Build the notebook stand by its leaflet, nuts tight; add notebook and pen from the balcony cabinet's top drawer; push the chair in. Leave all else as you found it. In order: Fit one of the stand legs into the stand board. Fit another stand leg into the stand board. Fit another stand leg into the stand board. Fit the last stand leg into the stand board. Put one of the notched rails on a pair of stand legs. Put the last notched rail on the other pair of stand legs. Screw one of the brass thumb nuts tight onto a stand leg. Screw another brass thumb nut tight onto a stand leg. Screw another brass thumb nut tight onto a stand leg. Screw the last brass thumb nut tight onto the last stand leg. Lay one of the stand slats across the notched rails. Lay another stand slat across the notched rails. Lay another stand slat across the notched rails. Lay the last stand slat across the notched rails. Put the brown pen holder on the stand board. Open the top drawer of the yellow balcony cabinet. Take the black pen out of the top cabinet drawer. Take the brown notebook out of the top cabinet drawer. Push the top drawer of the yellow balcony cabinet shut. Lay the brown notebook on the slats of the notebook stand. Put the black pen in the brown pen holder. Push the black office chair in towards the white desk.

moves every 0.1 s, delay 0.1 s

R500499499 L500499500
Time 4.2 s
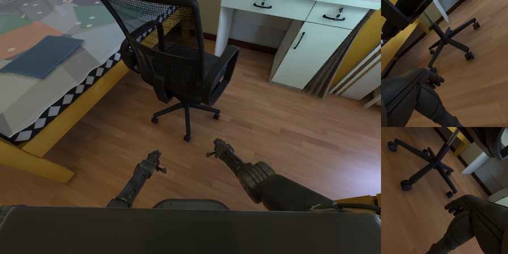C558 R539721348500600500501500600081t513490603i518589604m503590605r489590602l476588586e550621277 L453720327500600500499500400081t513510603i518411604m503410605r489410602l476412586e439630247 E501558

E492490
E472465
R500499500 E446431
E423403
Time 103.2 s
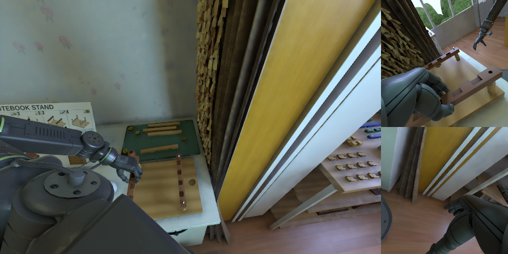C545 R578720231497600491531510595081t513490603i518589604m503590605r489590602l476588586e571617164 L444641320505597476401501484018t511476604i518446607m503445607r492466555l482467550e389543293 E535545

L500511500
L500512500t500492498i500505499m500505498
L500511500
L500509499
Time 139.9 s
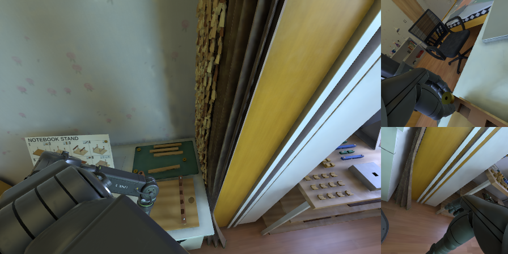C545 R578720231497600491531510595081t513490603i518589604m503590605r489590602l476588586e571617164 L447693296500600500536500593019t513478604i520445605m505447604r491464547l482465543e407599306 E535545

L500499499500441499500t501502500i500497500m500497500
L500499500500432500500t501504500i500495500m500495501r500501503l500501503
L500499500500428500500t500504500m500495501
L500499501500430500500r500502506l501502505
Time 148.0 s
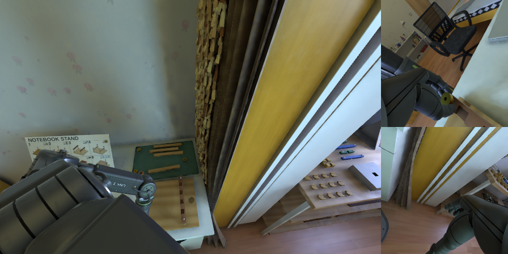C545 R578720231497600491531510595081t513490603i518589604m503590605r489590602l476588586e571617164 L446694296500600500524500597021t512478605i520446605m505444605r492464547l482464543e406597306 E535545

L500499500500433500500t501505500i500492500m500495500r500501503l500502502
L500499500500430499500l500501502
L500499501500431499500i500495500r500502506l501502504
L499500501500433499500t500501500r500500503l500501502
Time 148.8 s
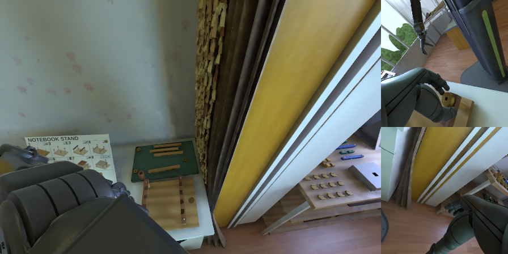C545 R578720231497600491531510595081t513490603i518589604m503590605r489590602l476588586e571617164 L447693296501600499410501543032t513484605i520438605m505439605r492465553l482467547e396585300 E535545

L498500500501447501500r500500501l500500501
L497500499501446501500l500500501
L497500499500442501500l500500501
L497500499500438501500r500501501l501500502
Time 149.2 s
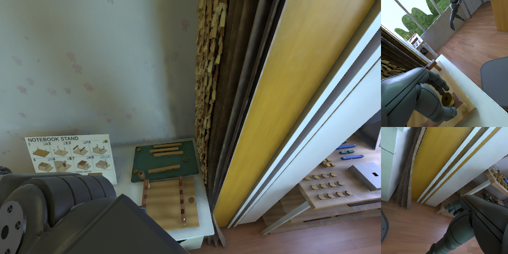C545 R578720231497600491531510595081t513490603i518589604m503590605r489590602l476588586e571617164 L447693296501600500401501487033t513484605i520438605m505439605r492466555l482467548e391585285 E535545

L498500500500432501500
L498500500501427501500l500500501
L499499499501423501500e547532383
L498499498501421501500e566535389
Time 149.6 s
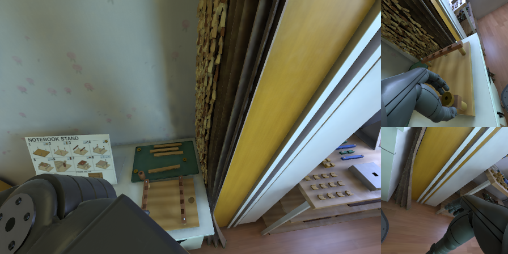C545 R578720231497600491531510595081t513490603i518589604m503590605r489590602l476588586e571617165 L447694296501600499434500425033t513484605i520438605m505439605r492466555l482467550e392591257 E535545

L499499498500420501500e572535412
L500500499500421501500e567535441
L501500500500424500500e553534471
L501500500501427500500e539533495
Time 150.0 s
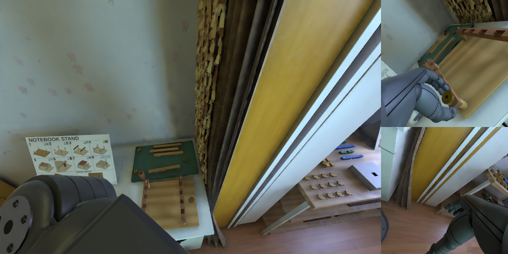C545 R578720231497600491531510595081t513490603i518589604m503590605r489590602l476588586e571618165 L446694296501600499512499401033t513484605i520438605m505439605r492466555l482467550e410602229 E535545

L500499501501431501500e534534507
L500499501501435501500e541534506
L501499501500444501500
L501499499500456501500
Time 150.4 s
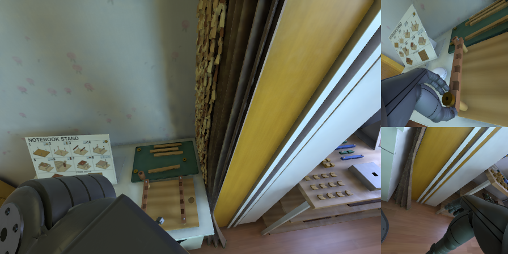C545 R578720231497600491531510595081t513490603i518589604m503590605r489590602l476588586e571617165 L446694296501600501576499435032t513484605i520438605m505439605r492466555l482467550e422611227 E535545

L502500499499472501500
L501500499499485501500
hold
hold
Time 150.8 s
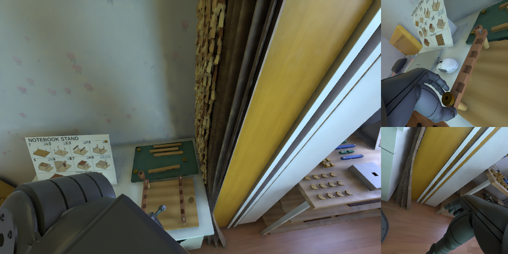C545 R578720231497600491531510595081t513490603i518589604m503590605r489590602l476588586e570617165 L446694296500600500592500461032t513484605i520438605m505439605r492466555l482467550e433618227 E535545

hold
hold
L501500501500501500500t500497500i500503500m500502500
L501500502500502500500t500491500i500508500m500508500
L500500502500503500500t500497500i500501500m500501500
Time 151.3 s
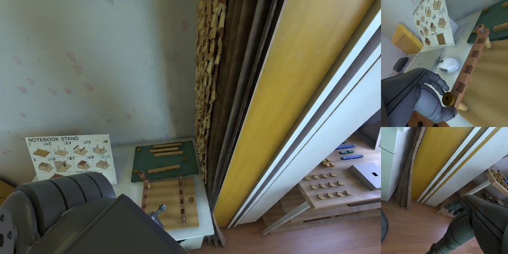C545 R578720231497600491531510595081t513490603i518589604m503590605r489590602l476588586e571617165 L446694296500600500593500462032t513483605i520439605m505439605r492466555l482467550e434618227 E535545

L500500501500504500500t500492498i500503499m500503499r500500499
L499500500500505500500t500500499i500504500m500503500r499500500
L499500500500507500500t500501500i500504500
L499500501500515500500i500504501m500503501e480492502
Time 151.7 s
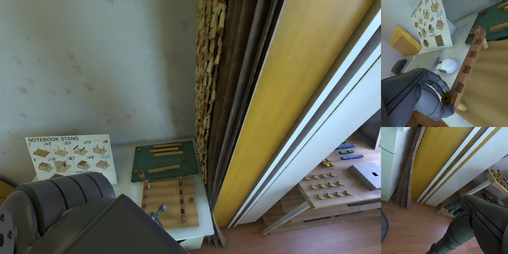C545 R578720231497600491531510595081t513490603i518589604m503590605r489590602l476588586e571617165 L447694296500600500591500459021t513478604i520444605m505444604r492466555l482467550e433618227 E535545

L499500501500525500500t500498500i500500499m500499500
L500500501500536500500t500493499i500503499m500502499r500499499l501500499e452479513
L500500500500544500500t501491498r501500497l501500498e439473525
L499500500500550500500t500489497i500504499m500503498
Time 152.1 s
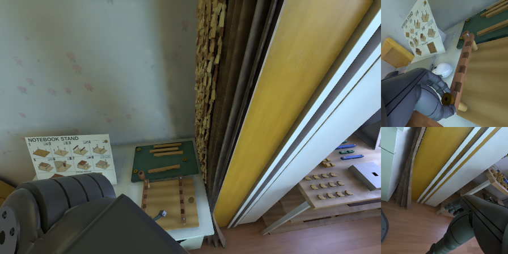C545 R578720231497600491531510595081t513490603i518589604m503590605r489590602l476588586e571617165 L446693297500600500580500440021t513479604i520446605m505446605r491466555l482467550e425614228 E535545

L499500500500553499500t500488497i499504499m500504499r500500498l501500498e438466537
L498500500499555499500t499487496i499505498m500504498r500500498l500500498
L499500500499556499500t499486496i499506498m500505498r500500498e450464546
L499500500499558500500t499484495i499507498m500506498r500500498l500500498
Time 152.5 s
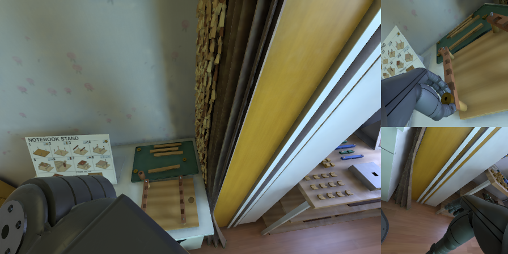C545 R578720231497600491531510595081t513490603i518589604m503590605r489590602l476588586e571617165 L447693297500600501537501407018t514478604i520447605m505447604r492466552l483467547e406605239 E535545

L499500500500560500500r500500498e462466555
L499500500500561500500r500500498l500499498
L499500500499561500500r500500498
L499500500499560500500r500499498l500499498
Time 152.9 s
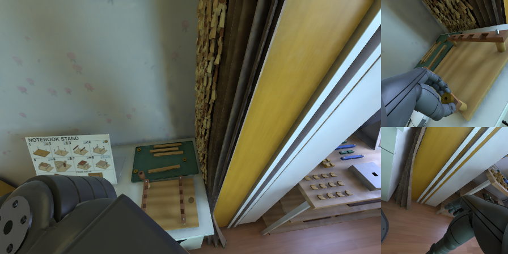C545 R578720231497600491531510595081t513490603i518589604m503590605r489590602l476588586e571617165 L447694296500600501475501403017t514477604i520447605m506447605r492467550l482466545e394595254 E535545

L499500500499560500500
L499500500499559500500
L499500501500559500500
L499500501500559500500r499499499
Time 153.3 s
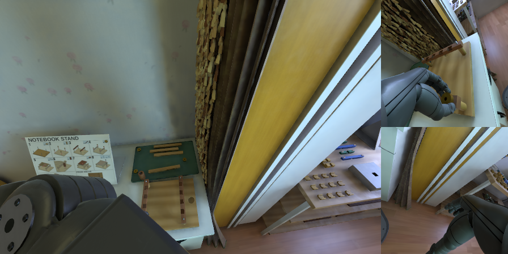C545 R578720231497600491531510595081t513490603i518589604m503590605r489590602l476588586e571617165 L447694296500600501422500437017t514477604i520447605m506447605r492466548l482466543e390588267 E535545

L499500501500559500500
L499500501500557500500
L499500502500555500500e507504537
L499500502500553501500
